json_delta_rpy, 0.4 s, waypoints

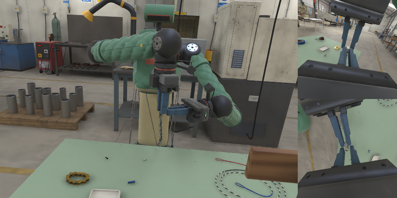R 998 63 169, 0 0 -100, 91 42 0, 18. L 986 87 157, 42 -91 0, -91 -42 0, 8. Camera 1645 60 409, -95 -6 -31, -8 100 5

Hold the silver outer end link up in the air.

{"right": {"position": {"x": 0.8, "y": -2.1, "z": 13.8}}, "left": {"position": {"x": 0.0, "y": 0.2, "z": 0.3}, "rotation": {"roll": 0.0, "pitch": -0.1, "yaw": 0.0}, "grip": 0.00}}
